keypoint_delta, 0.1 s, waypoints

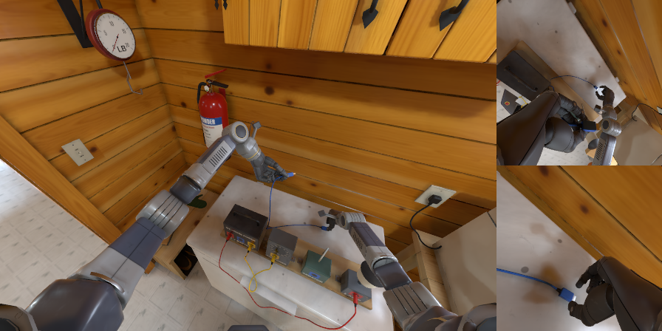R 404 810 442, -6 100 -6, 31 8 95, 14, tips 15 26 124, 15 67 126, 6 44 74, -10 40 66, -22 39 59. L 133 447 441, 90 24 -37, 14 -95 -28, 0, tips 11 -39 123, 25 -62 127, 5 -47 122, -10 -43 56, -22 -42 51. Base. Head 0 42. Camera 849, 0 67 74, 100 0 0

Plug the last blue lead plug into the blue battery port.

R497512502502501504499500495t500500501i500499500m500500500r500501499l500500500 L500500499499504502500495499t506478491i496518493m500503498r500500500l501501501 B500500500 E500500
